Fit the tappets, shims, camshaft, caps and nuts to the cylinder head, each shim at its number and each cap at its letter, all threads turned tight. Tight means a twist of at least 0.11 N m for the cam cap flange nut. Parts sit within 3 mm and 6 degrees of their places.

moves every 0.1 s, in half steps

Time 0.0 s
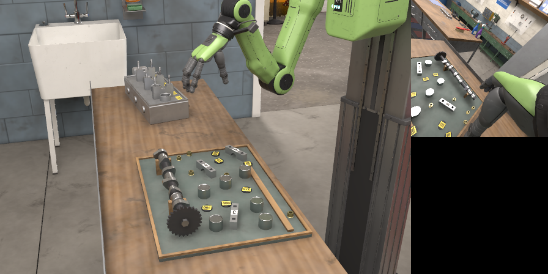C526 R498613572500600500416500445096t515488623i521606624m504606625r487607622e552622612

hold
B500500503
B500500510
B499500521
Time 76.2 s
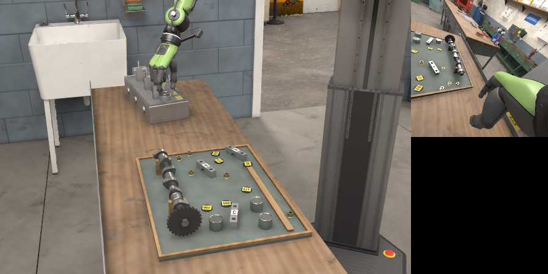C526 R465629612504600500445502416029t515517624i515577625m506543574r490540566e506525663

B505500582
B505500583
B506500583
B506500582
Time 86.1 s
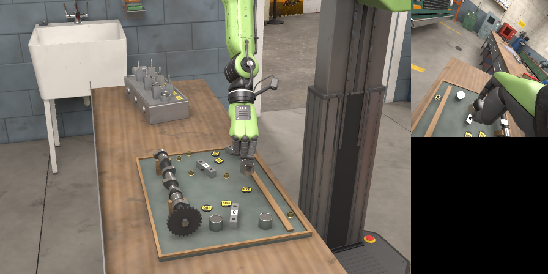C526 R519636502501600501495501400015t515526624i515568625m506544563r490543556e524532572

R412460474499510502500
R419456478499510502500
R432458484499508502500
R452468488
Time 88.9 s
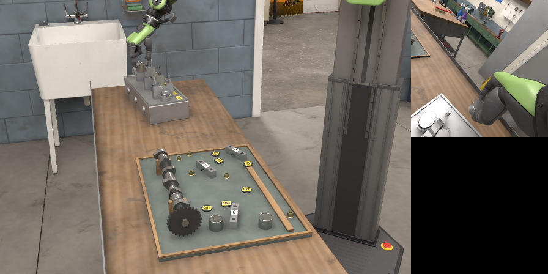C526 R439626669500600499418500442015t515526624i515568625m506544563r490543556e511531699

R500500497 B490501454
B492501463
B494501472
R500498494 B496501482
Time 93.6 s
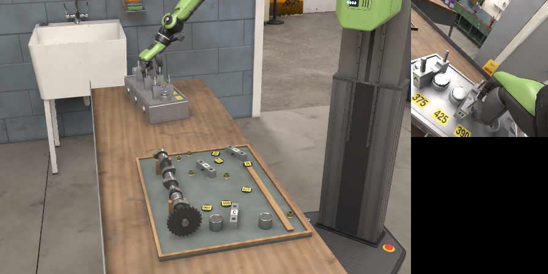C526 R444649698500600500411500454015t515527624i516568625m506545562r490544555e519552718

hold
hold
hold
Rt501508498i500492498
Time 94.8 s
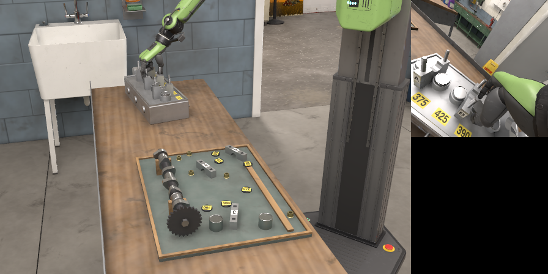C526 R445649697500600500411500454023t515521624i516573626m506544565r490542558e519553718

Rm500499507r500498507
Rm500500505
Rr500500503
Rm500500502
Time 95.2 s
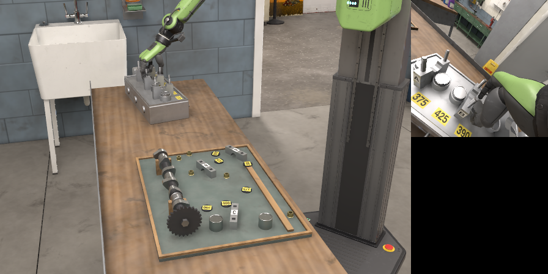C526 R445649697500600500411500454024t515520624i515574626m506543573r490540565e519553718

R500496500
R500484500e498486499
R500466500e498468499
R501452498e498456499
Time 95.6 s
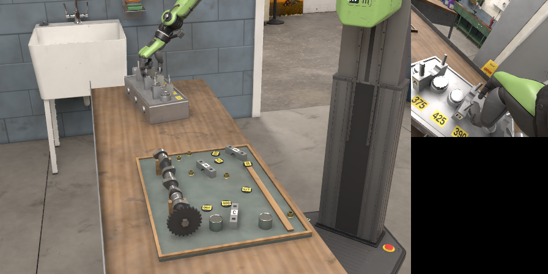C526 R444646698500600500411500454024t515520624i515574626m506543574r490540566e519549718

R503444500e498452499
R503442500e498452499
R503444500e498454499
R504452501e500454500
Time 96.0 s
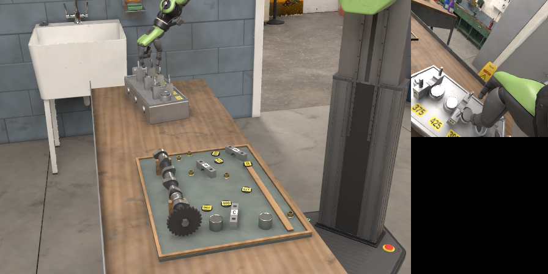C526 R444634697501600499411500454024t515520624i515574626m506543574r490540566e518539718

R506466500e502458501
R506482500
R503496500
hold
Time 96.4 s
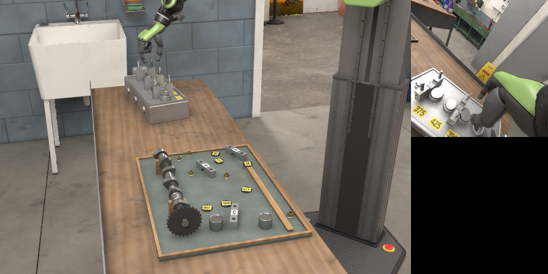C526 R445630698500600500411500454024t515520624i515574626m506543574r490540566e519533719

hold
hold
B501500501
B502500505
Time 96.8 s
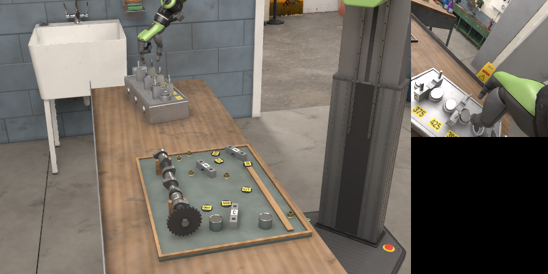C526 R444630697500600500411500454024t515520624i515574626m506543574r490540566e519534718

B505500514
B509500524
R498500493 B513500532
B516500539
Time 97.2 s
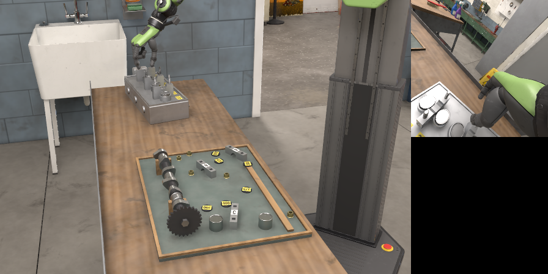C526 R440630676500600499416500446024t515520624i515574626m506543574r490540566e513534706

R500500494 B519501547
B522501555
R501498496 B524501560
B526501565
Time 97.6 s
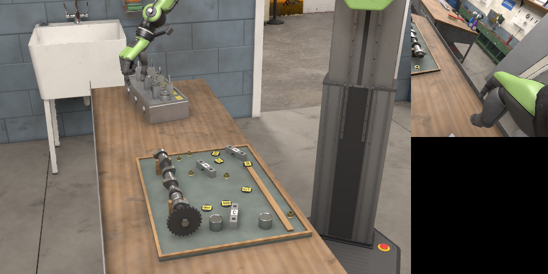C526 R438630630500600500427500432024t515520624i515574626m506543574r490540566e504533676

R501500496500498500500 B528501571
B529501574
R501498498 B529501576
B529502578
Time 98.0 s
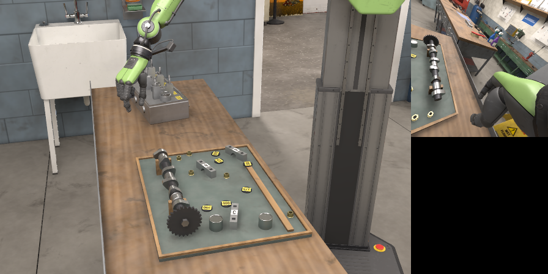C526 R444630580501600500443500418024t515520624i515574626m506543574r490540566e500534633

B528502578
B528502576
B527501571
B525501567
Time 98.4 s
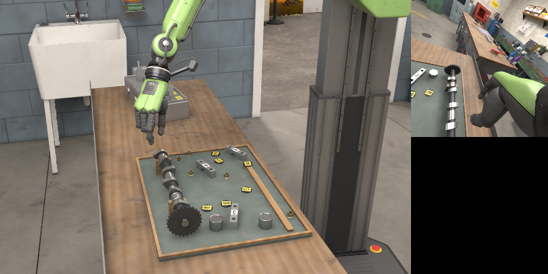C526 R467630521501600500466500406024t515520624i515574626m506543574r490540566e506534591

B522501562
B520501558
R502498504 B518501549
B515501541
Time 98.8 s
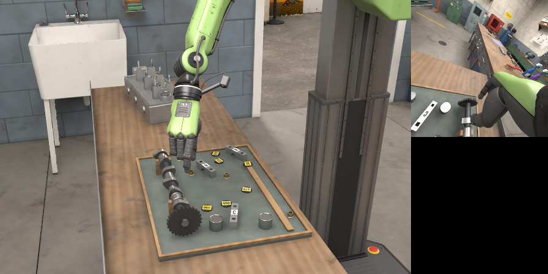C526 R489630488501600500482500402024t515520624i515574626m506543574r490540566e517534562

R499498504 B511500531
B507500522
R498498506 B503500513
R496500505500502500500
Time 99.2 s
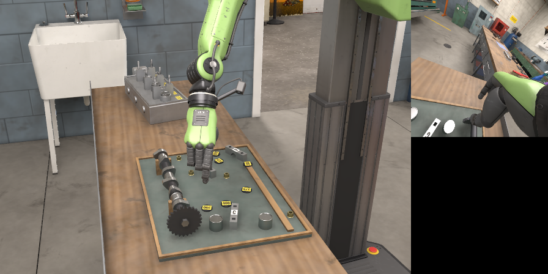C526 R496630479500600500486500401024t515520624i515574626m506543574r490540566e522534552

hold
hold
hold
hold
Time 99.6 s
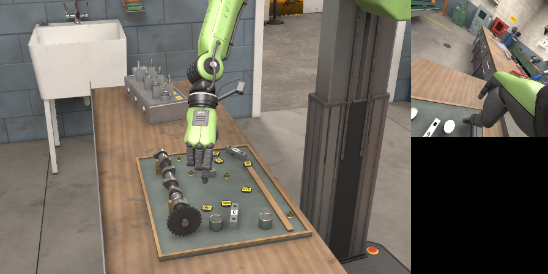C526 R496630479500600500486500401024t515520624i515574626m506543574r490540566e522534551

hold
hold
R502502501499500502500t500499500i500501500
R504512498495500515500t500496500i500503500
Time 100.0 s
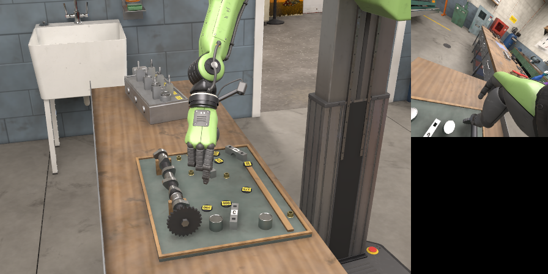C526 R496630479499600499486499401025t515519624i515574626m506543574r490540566e522534551

R508522499492500528500
R514522502491502532500
R516518509493502533500t500499500i500501500
R518512513494502534500
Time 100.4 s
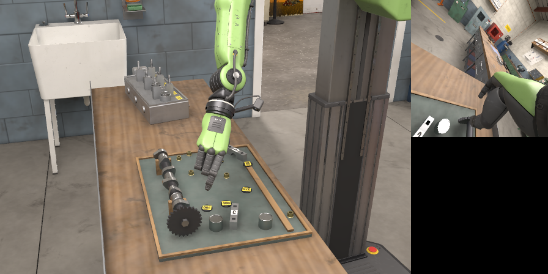C526 R498635479475597494486490401029t515516624i515577626m506543574r490540566e521534553

R517506517494504534500
R520498520496504536500
R520494523497504534500
R517492523499506528500e504496493
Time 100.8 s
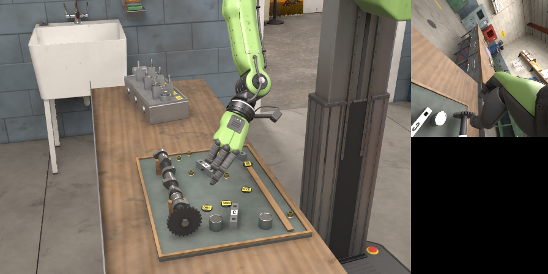C526 R501634483454589492487485402029t515516624i515577626m506543574r490540566e520536555

R513492519501504520500e507488482
R508494509501502511500e507490485
Re502496494
hold
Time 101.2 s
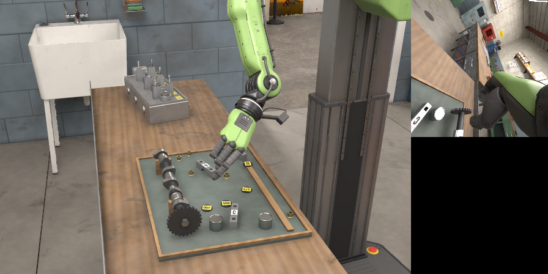C526 R503633485446584493486483402029t515516624i515577626m506543574r490540566e522534552

hold
hold
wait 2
R500500500
hold
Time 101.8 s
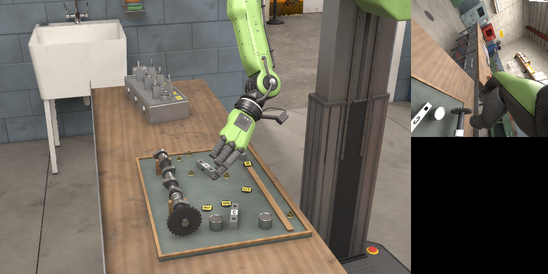C526 R502633485446584494486484402029t515516624i515577626m506543574r490540566e522534552

hold
hold
R500504500e501502498
R500514500e501514498
R500530500e501530498
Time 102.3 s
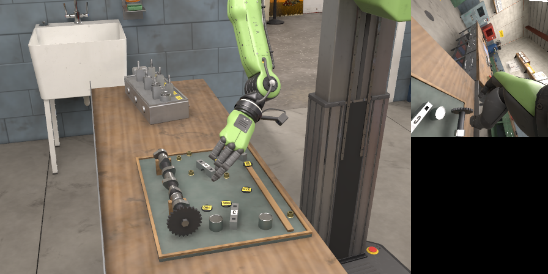C526 R502634485446584494486484402029t515516624i515577626m506543574r490540566e522535552

R500546500e510532482
R500556500e522530459
R501558498e524534460
R501552498e510540482
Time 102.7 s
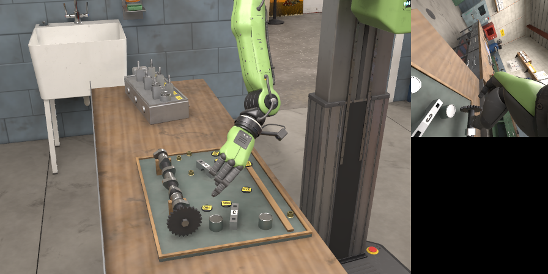C526 R502644485446584494486484402029t515516624i515577626m506543574r490540566e525542546

R499546502e497546503
R497546503e499546502
R500548503e501544498
R502540501e489550519
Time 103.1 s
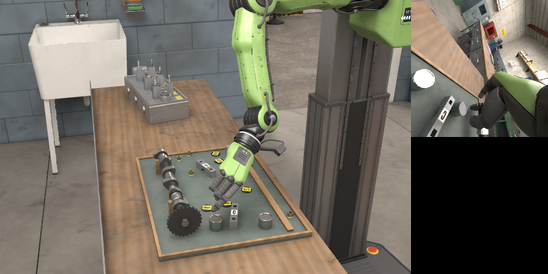C526 R502655486446584495485484402029t515516624i515577626m506543574r490540566e525552545

R501526498e471556552
hold
hold
R503496500
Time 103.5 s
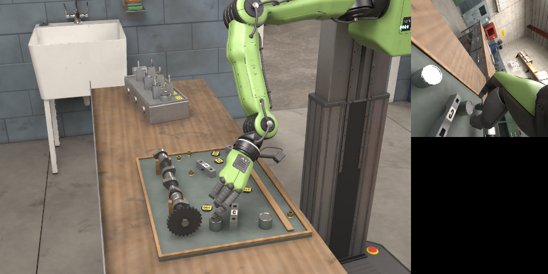C526 R502659486446584493486484402029t515516624i515577626m506543574r490540566e522560552

hold
hold
R499512502504496493500
R496522502509492484500
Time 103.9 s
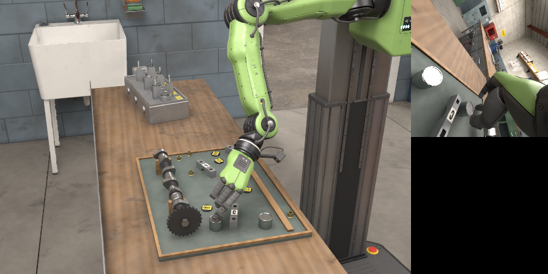C526 R503659485448585494487485402029t515516624i515577626m506543574r490540566e522560552

R496522502510488482500
R499518502510488485500
R500514500510488488500
R498510499509486489500
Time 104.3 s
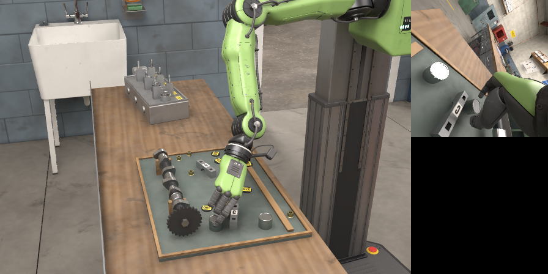C526 R502664486458591497494494400029t515516624i515577626m506543574r490540566e521560553

R498508499508486491500
R499506502508488491500
R500504500505492494500
hold
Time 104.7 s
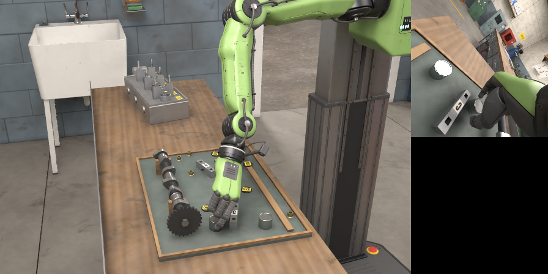C526 R502665486463593498502499400029t515516624i515577626m506543574r490540566e521561553

hold
hold
Rt500509500i500491500
Rt500512500i500488500
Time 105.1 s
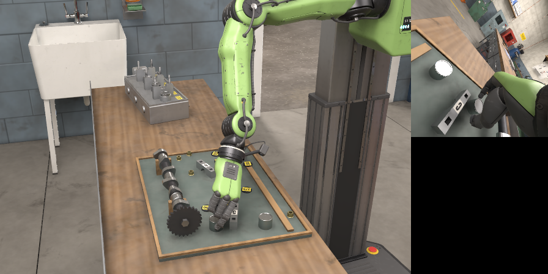C526 R502665486464593498503499400024t515520624i515573626m506543574r490540566e521561553

Rt500512500i500489500
Rt501503500i501495499
Rt501508498i501490497m500500498r500500498
Rt502515496i503484495m500500497r500500497
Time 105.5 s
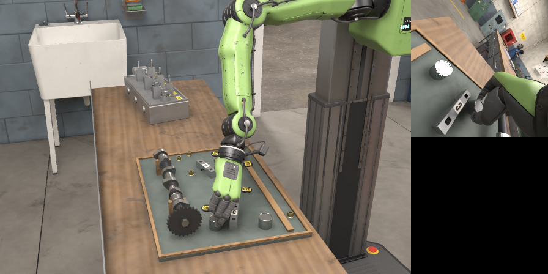C526 R502665486464593498503499400017t515524625i515568625m506543574r490540565e521561553

Rt501516495i502484495m500500497
Rt501518495i502483495m500500497r500500497
Rm500500497r500500497
Rm500500497
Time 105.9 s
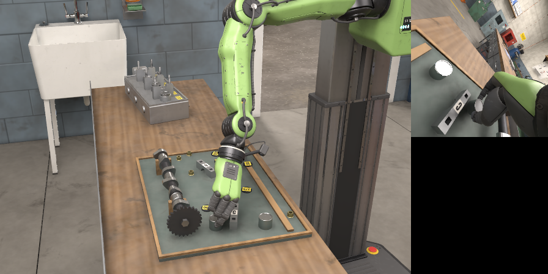C526 R502665486464593498503499400015t515525624i515567625m507543569r490540561e521561553

Rm500500497r500501497
R500496500
R500486500m500500497r500501497e500488500
R502472501e500472500
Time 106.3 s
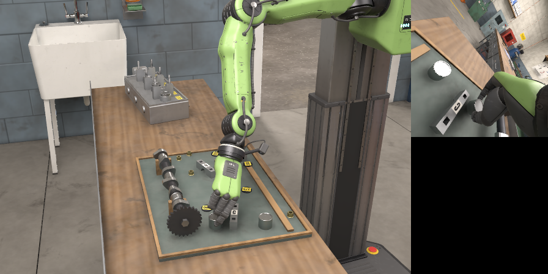C526 R502664485464593498503499400015t515525624i515567625m507544566r490541558e521560554

R502456501e500460500
R502446501m500501498r500501499e499456502
R502440501e499454502
R500442503e499454502
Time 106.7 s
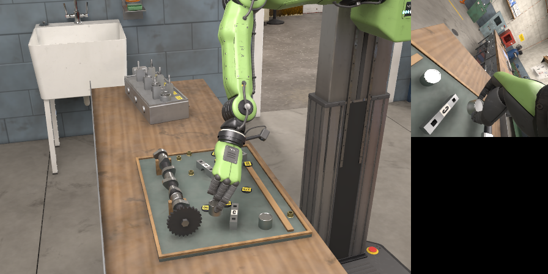C526 R502653485463593497503498400016t515525624i515567625m507544563r490542556e521550554

R502444504e500456500
R503444505e500456500
R503446505e500454500
R502446507e500454500
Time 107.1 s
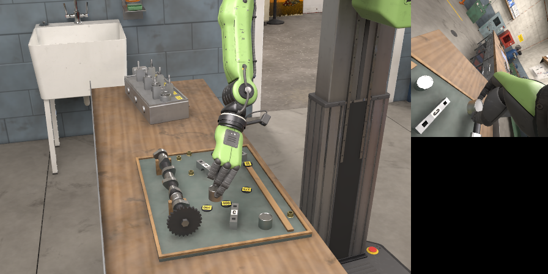C526 R502643485463593497503498400016t515525624i515567625m507544563r490542556e521541554

R500444506e500454500
R500448506e500454500
R500460506e501456498
R502476504e501474498
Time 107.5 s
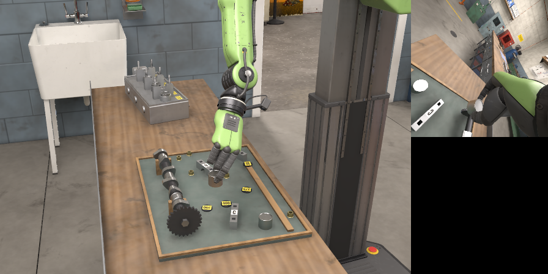C526 R502634486464593498503499400016t515525624i515567625m507544563r490542556e521531554

R502492501
hold
hold
hold
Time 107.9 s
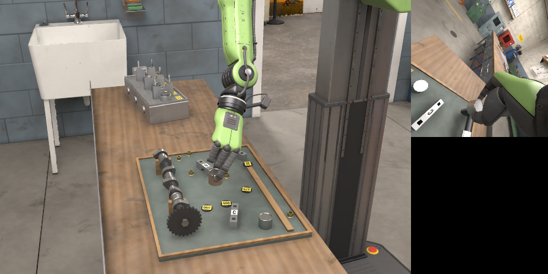C526 R502634486464593498503499400016t515525624i515567625m507544563r490542556e521530554

hold
R498496499
R484490491
R464480480500498500500
R448470471
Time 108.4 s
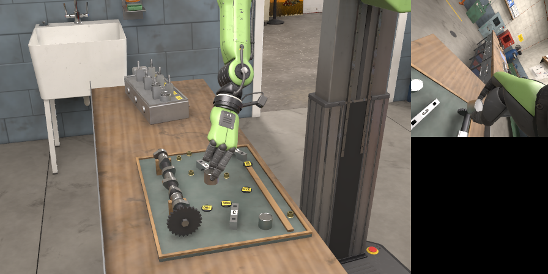C526 R498632484464593498503499400016t515525624i515567625m507544563r490542556e521529553

R445464469503498500500
R456466475
R475476483
hold
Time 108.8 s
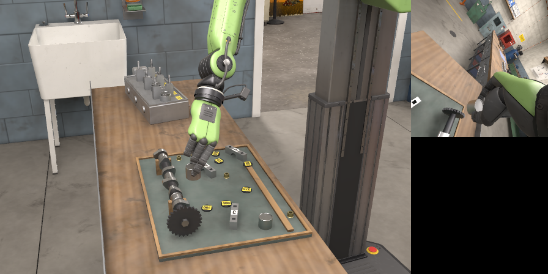C526 R490626479464593499504500400016t515525624i515567625m507544563r490542556e523527549

hold
hold
hold
B499500499
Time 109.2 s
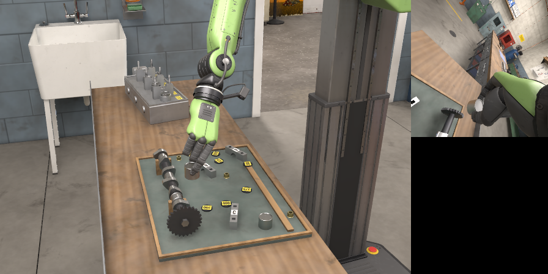C526 R489626478464593499504500400016t515525624i515567625m507544563r490542556e523527549

B497500493
B492500484
B487500473
R496498507498500499500 B482501462
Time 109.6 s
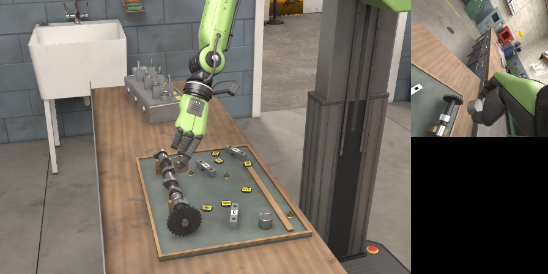C526 R481626490464593501499501400016t515525624i515567625m507544563r490542556e520527556

R495498509 B478501453
R496498507 B473501445
B470502439
B467502431
